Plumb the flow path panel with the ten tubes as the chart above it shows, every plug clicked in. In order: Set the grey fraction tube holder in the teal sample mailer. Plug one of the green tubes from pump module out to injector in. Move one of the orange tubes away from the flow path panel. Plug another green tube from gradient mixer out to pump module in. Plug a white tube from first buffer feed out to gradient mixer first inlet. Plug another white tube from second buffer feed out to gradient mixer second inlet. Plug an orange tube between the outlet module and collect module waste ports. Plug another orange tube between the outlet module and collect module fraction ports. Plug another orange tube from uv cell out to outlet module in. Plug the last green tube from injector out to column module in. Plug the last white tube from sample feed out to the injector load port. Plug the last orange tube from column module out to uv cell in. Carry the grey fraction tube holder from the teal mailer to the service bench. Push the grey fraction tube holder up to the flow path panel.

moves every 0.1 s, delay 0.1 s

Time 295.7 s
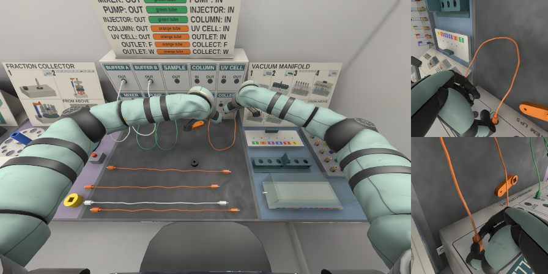C552 R533612381536561571413549501004t515527591i515549592m505538552e586566299 L502601354471565571409459501013t514479591i514442592m505464562e424562306 E500546

R499498501
R500498502
R500498502
R500497502
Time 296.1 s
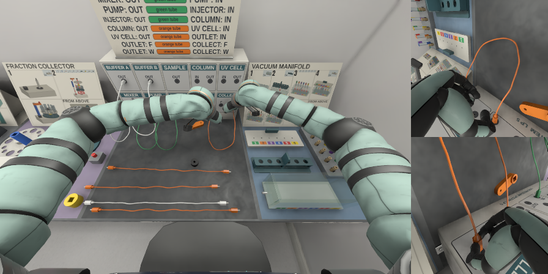C552 R533612382535561570413549501004t515527591i515549592m505538552e585566300 L502601354471565571409459501013t514479591i514442592m505464562e424562306 E500546

R500497502501499500500t501509496i502492496
R500498501504497500500t501510495i502490495
R500498501508496500500t501512494i502489494
R500499501512494500500t501513493i502488493
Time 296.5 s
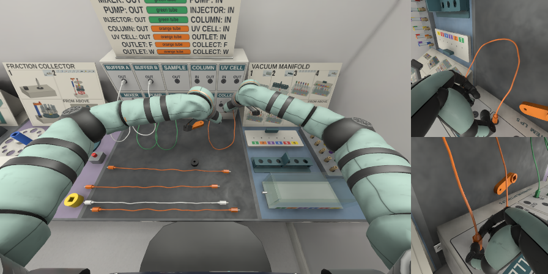C552 R532612383533558574413549500003t516527590i516549592m505538552e587567299 L502601354472565571409459501013t514479591i514442592m505464562e424562306 E500546

R501499500514492500500t501515492i503487492
R501499500515491500500i503486492
R500498500515492500500
R500498500514493500500
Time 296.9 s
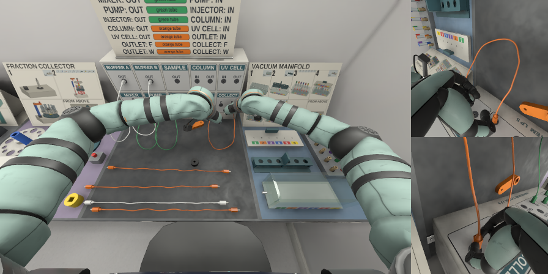C552 R532611384523539589413549501003t517528590i515549592m505538552e592572295 L502601354471565571409459501013t514479591i514442592m505464562e424562306 E500546

R500498500511494499500
R500498500506496499500
hold
R500498500
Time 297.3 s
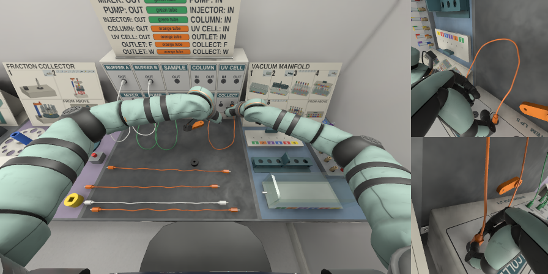C552 R532611384518530594413550500003t517528590i515549592m505538552e594575292 L502601354471565571409459501013t514479591i514442592m505464562e424562306 E500546

hold
hold
R500497500t500518490i504483489m500500501
R500497501500499500500t501524484i505478483
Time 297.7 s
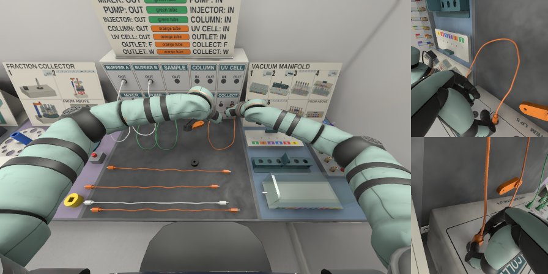C552 R532611384518530594413550500003t517528590i515549592m505538552e594575292 L502601354471565571409459501013t514479591i514442592m505464562e424562306 E500546

R500497502t501525482i505477481
R500497503i506476481
R500498505500500500500
R500499505500500499500
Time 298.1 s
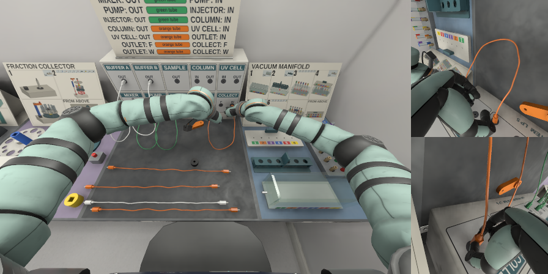C552 R532611384517530594413549499003t517528590i516549592m505538553e594574293 L502601354471564571409459501013t514479591i514442592m505464562e424562306 E500546

R500499505500500492500
R500499505500500485500
R500499506500500482500
R500499506500500482500
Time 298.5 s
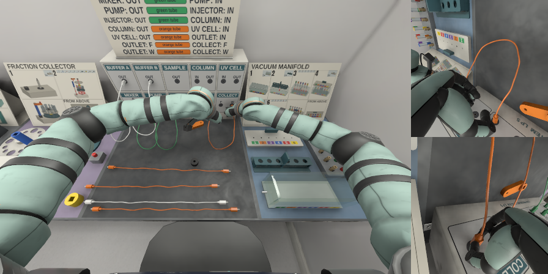C552 R532611385521527594423564499003t517528590i515549592m505538553e591571296 L502601355471564571409459501013t514479591i514442592m505464562e424562307 E500546

R500499506500500481500
R500499506500500482500
R501499506500501489500
hold
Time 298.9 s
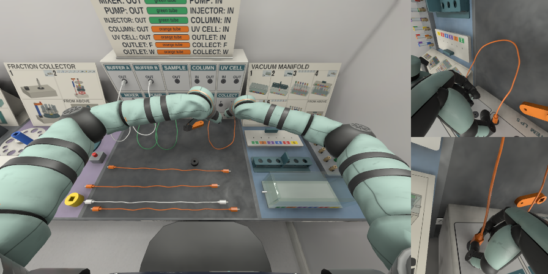C552 R532611385527522594440580499003t517528590i515549592m505538553e586569300 L502601355471564571409459501013t514479591i514442592m505464562e424562307 E500546

hold
R500499500500500500500
hold
Rt502525481i506476480m500500499
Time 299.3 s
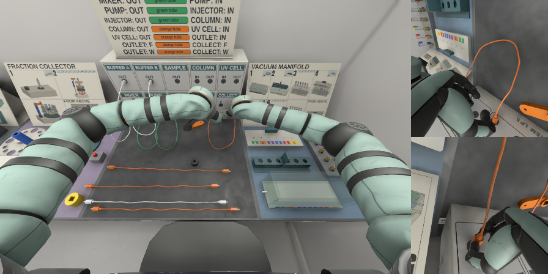C552 R532611385527522594440580499003t517528591i515549592m505538553e587569299 L502601355471565571409459501013t514479591i514442592m505464562e424562306 E500546

R500499501
R499498499
hold
hold
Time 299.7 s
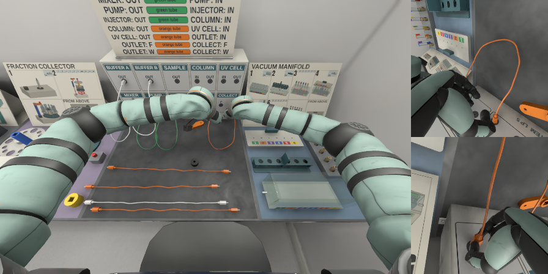C552 R532611384527522594440580499003t517528591i515549592m505538552e587569298 L502601354471565571409459501013t514479591i514442592m505464562e424562306 E500546

hold
hold
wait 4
Rt500515491i503485490
Rt500502499i500498499
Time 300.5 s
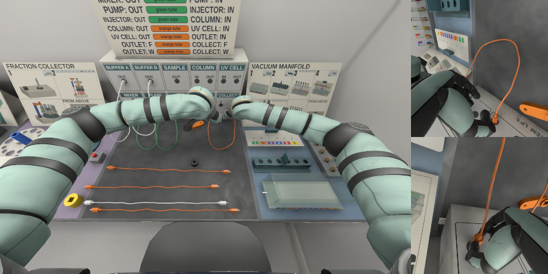C552 R532611384527522594440580499003t517528591i515549592m505538552e587569298 L502601354471565571409459501013t514479591i514442592m505464562e424562306 E500546

Rt500499500i500501500
Rt500498500i500502500
Rt500498500i500502500
Rt500497500i500503500
Rt499495500i499505500m500499503
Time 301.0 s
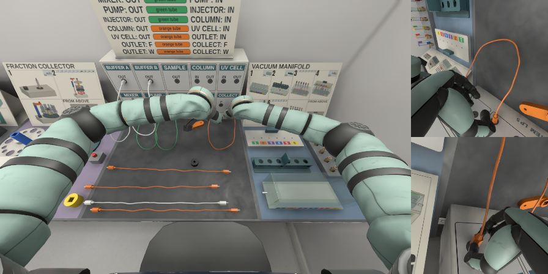C552 R532611384527522594440580499007t517526591i515552592m505538552e587569298 L502601354471565571409459501013t514479591i514442592m505464562e424562306 E500546

R500498498t498497500m500499505
Ri499502499
Rm500500505
Rt499501500m500500505
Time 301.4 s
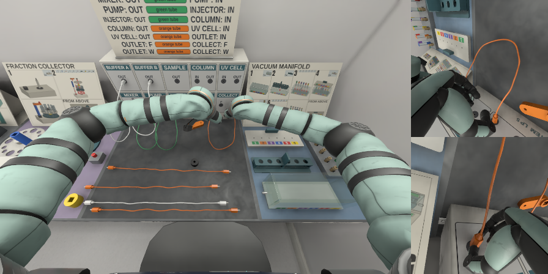C552 R532611384527522594440580499011t515523591i514555592m505537559e587569298 L502601354471565571409459501013t514479591i514442592m505464562e424562306 E500546

hold
R500498500m500500503
R500499503500500501500
R501499504500500503500
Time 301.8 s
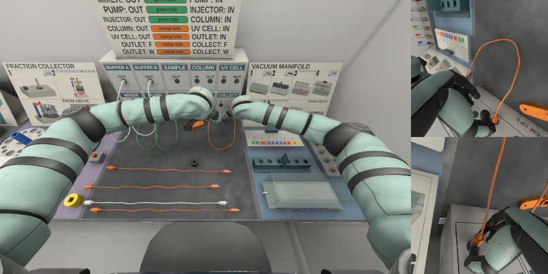C552 R532611385527522594440580499010t515524591i514555592m505537562e587569298 L502601354471565571409459501013t514479591i514442592m505464562e424562306 E500546

R501498500501500506500
R500498495501500509500
R500499492500500512500
R501498491500500514500
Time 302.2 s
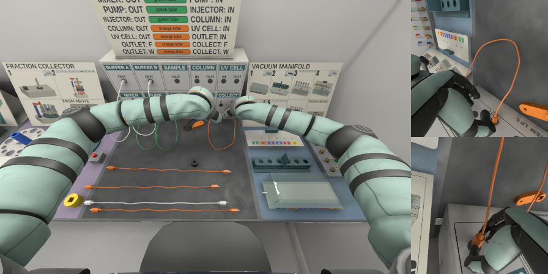C552 R532611384524525594430571499010t515524591i514555592m505537562e590570296 L502601354471565571409459501013t514479591i514442592m505464562e424562306 E500546

R500498490501500515500
R500499491501501514500
R500499493500500512500
R500498494500500509500
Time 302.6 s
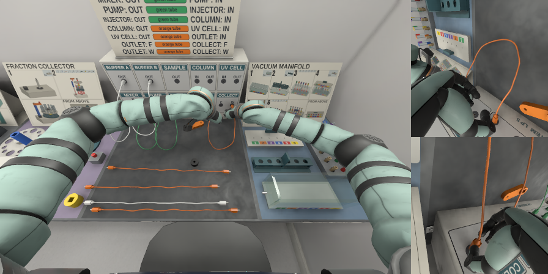C552 R532612381519529594416555500010t515524591i514555592m505537562e595574292 L502601354471565571409459501013t514479591i514442592m505464562e424562306 E500546

R500498496501500506500
R499499497501500504500
R499499498500500502500
hold
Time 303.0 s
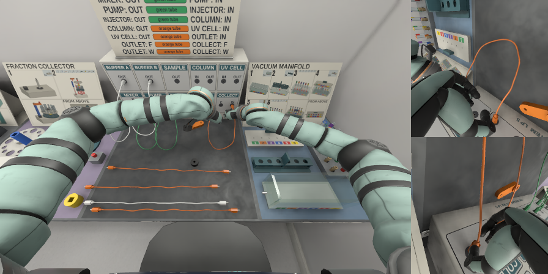C552 R532612380517530594413549501010t515524591i514555592m505537562e597576290 L502601354471565571409459501013t514479591i514442592m505464562e424562306 E500546

hold
Rt500502500i500498500
Rt500504500i501495500
R499498500t500504500
Ri501496500
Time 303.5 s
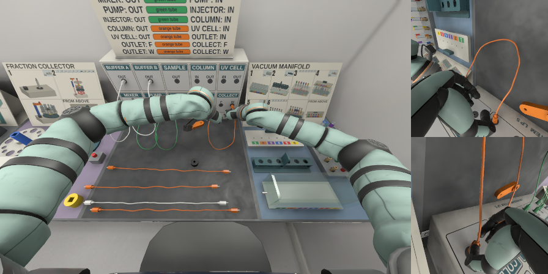C552 R532612380517530594413549501004t515527591i515551592m505537562e597575290 L502601354471565571409459501013t514479591i514442592m505464562e424562306 E500546

Rt500502500
hold
R500498501t500500499
R500498502t500502498i500495498m500500499
R499498501t500501500i500499500m499500500
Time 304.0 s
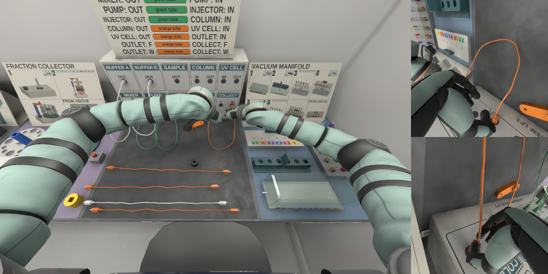C552 R533612381517530594413549501002t515528590i516550592m505537562e596575291 L502601354471565571409459501013t514479591i514442592m505464562e424562306 E500546

R499497500t500503499i500497499m500500499
Rt501507497i501494497m500500497
R500498501t500504498i500496498
R500499502t500503499i500497499m500500497
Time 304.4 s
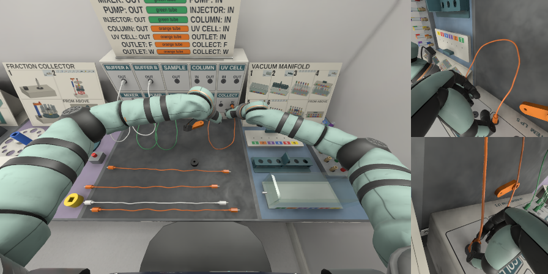C552 R532611381517530594413549501001t515529590i515548591m505537560e596575291 L502601354471564571409459501013t514479591i514442592m505464562e424562306 E500546

R500499503m500500497
R500499505
Rm500500498
R501499505
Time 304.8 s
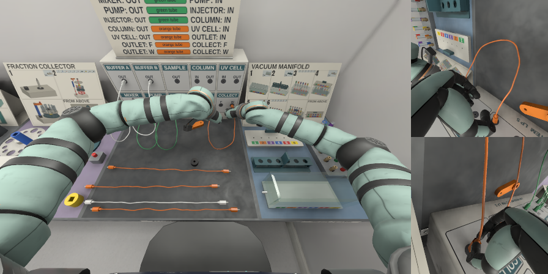C552 R532611382517530594413549500002t515528590i515548591m505537557e596575292 L502601355471564571409459501013t514479591i514442592m505464562e424562307 E500546

hold
Rt500504498i500498500m500500501
R501499504t500505497 L500499500
Rt500506497i500497500m500500499
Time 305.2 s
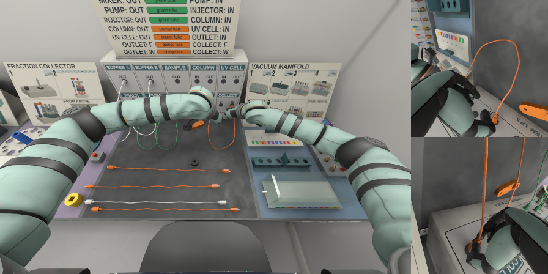C552 R532611382517530594413549500002t515528590i516548590m505537557e596575292 L502601355471564571409459501013t514479591i514442592m505464562e424562307 E500546

Rt501507497m500500499
Ri501496500
Rt501508497
Rt501508496i501495499
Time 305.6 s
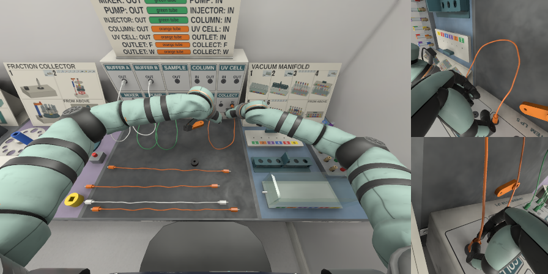C552 R532611382517530594413549500002t515528590i516548590m505537556e596575292 L502601355471564571409459501013t514479591i514442592m505464562e424562307 E500546

R502499505t500509496m500500499
R502499506
R502499507t501510495i501493498m500501498
R502500508t501511495
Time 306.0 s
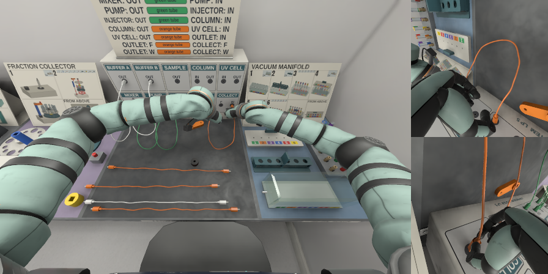C552 R532611383517530594413549500002t515528590i516548589m505537555e595575293 L502601355471564571409459501013t514479591i514442592m505464562e424562307 E500546

R502500509t501511494
R502500509t500511495i500491497
R502499510t500512495
R503499511i501490497
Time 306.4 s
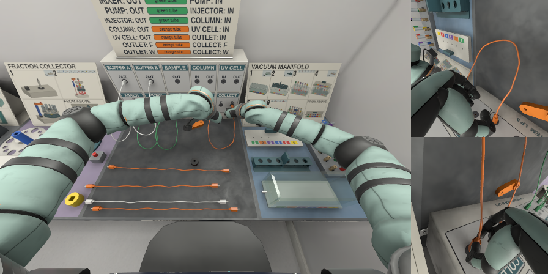C552 R532612384517530594413549500002t515528590i516548588m505538554e595575294 L502601355471564571409459501013t514479591i514442592m505464562e424562307 E500546

R503499511t501513494i502490497
R502500509i502490497
R502500510t502515493
R502501511t501515492i501489497
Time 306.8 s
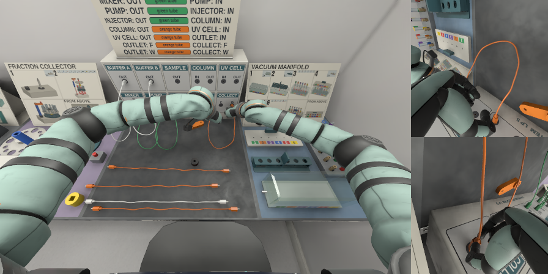C552 R532611385517530594413549500002t516528590i516547587m505538554e594574294 L502601355471564571409459501013t514479591i514442592m505464562e424562308 E500546

hold
Rt501517491i501488496
hold
hold
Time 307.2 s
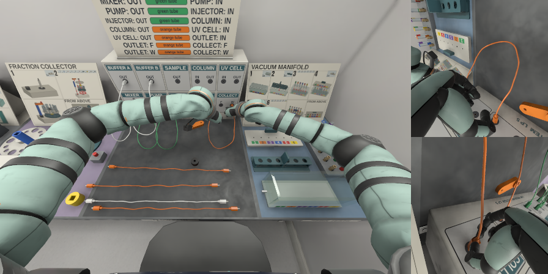C552 R532611385517530594413549501003t516527590i518547587m505538554e594574295 L502601355472564571409459501013t514479591i514442592m505464562e425562308 E500546

R502501507t501514493i500490496 L498500502500499500500
R501500504t500505498i500496499 L495501501500497500500
R500499502t501499500i501500500 L491501498501495499500
R499498499t501499500i501501500 L488500495501494499500
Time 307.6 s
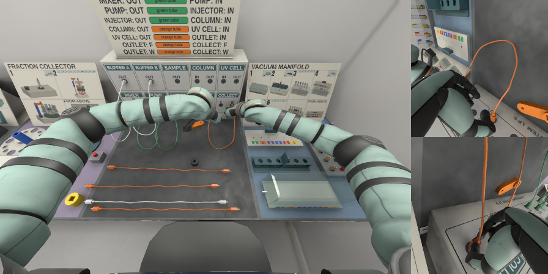C552 R532611384517530594413549501003t516527590i517547587m505538554e594574293 L500602354469564570409459497013t514479591i514442592m505464562e423562306 E500546

R499497494t500498500i500503501 L483500493500492499500
R499494487t500497501i501503501 L479501491500489499500
R497486477t499495500i500506501m500500501 L477501489500488498500
R495480470499501500500i499507502m500499504 L476500489499487498500
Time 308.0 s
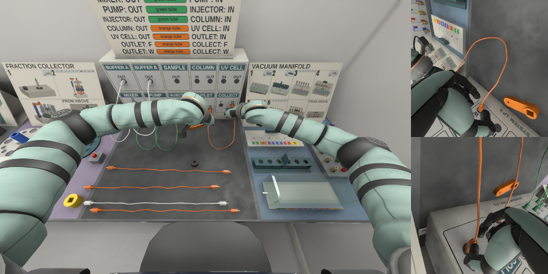C552 R531609378517530594413549500008t516523590i518550588m505538554e598574290 L491603350460565565409461483013t514479591i514442592m505464562e417563303 E500546

R494480469497507502500t499498500i498506503m500499506 L476500490498487499500
R495482471495512504500t499499501i498504503m500499506 L476501491498487499500
R496485476494515505500i498502502m500500504 L476502492498488499500
R497488480493516505500t499500500i498502500m500500503 L477502492497488500500
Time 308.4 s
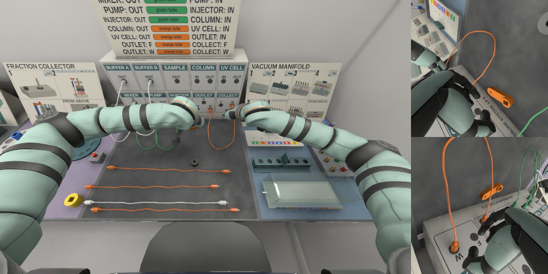C552 R530601366530537588411545511013t515521591i516557591m505536561e599575289 L480604346450567554413463467013t514479591i514442592m505464562e410562302 E500546

R498489483492516504500t499500500i498501500 L478501491497488500500
R498488484491516503500 L478501491498488500500
R498488484491516503500 L478502491498488500500
R499488485491516502500 L477502491499488500500
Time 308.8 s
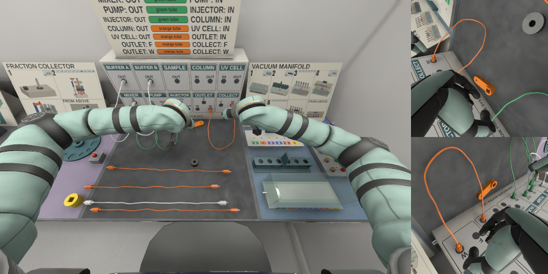C552 R530597357549551571414542529014t514521590i514558591m505537562e594574293 L469605342441570540422461451013t514479591i514442592m505464562e406561300 E500546

R498489485492517502500 L477502491499488500500
R498491484492517502500 L477503491499488500500
R499493483493517501500 L475504491500488500500
R500496483494517500500 L474504491501488501500
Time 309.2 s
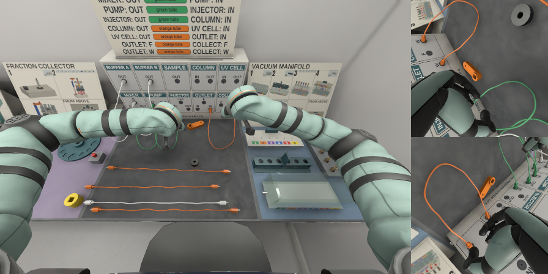C552 R530594350563560550422544545014t514521590i514558591m505537562e588571297 L458607338434570529432461438013t514479591i514442592m505464562e400560296 E500546

R499499483496518501500 L474505490502487501500
R499501482498518501500 L474506489503487500500
R499505481500518500500 L473507489504488500500
R500508481502518500500 L473507489504487501500
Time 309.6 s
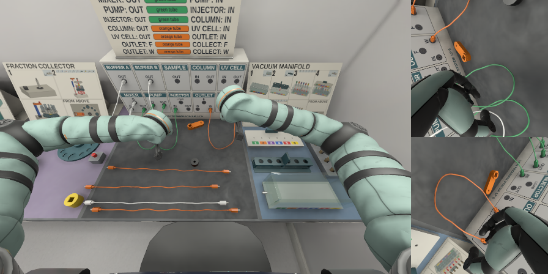C552 R530596342573561530437545563014t514521590i514558591m505537562e583568300 L446611334430569519445465424013t514479591i514442592m505464562e393560292 E500546

R500512481504518501500 L472508489505487500500
R500515481506518501500e491491505 L472508489506488500500
R500517481507517502500e491482507 L472509489505488500500
R500518481508517503500e488474509 L473509489505488500500
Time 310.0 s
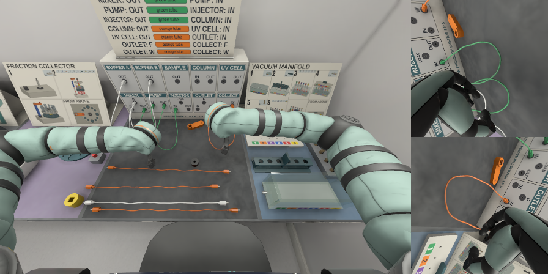C552 R530603335578560518453538579014t514521590i514558591m505537562e580563303 L434615330427568512459471414013t514479591i514442592m505464562e387561286 E500546

R500520481508517503500e484472510 L473509490506488500500
R501520481508516503500e481479508 L473509490506488499500
R501521480508516504500e479486506 L473510489505488499500
R500521479508517505500e476486505 L473509489505488499500
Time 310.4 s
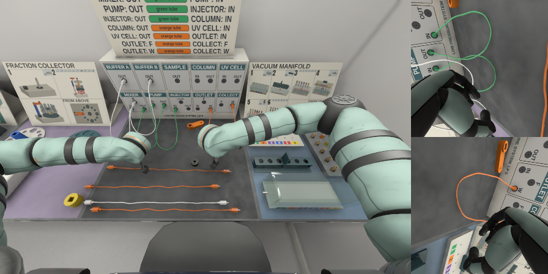C552 R530614325578562505476524594014t514521590i514558591m505537562e572553306 L421620325427568503477480405013t514479591i514442592m505464562e381562279 E500546

R500520479507517505500e476490504 L473509489505489499500
R501519480506516506500 L475509489504490499500
R501517481504515506500 L479507491503491499500
R501513483503513505500 L483505493502492499500
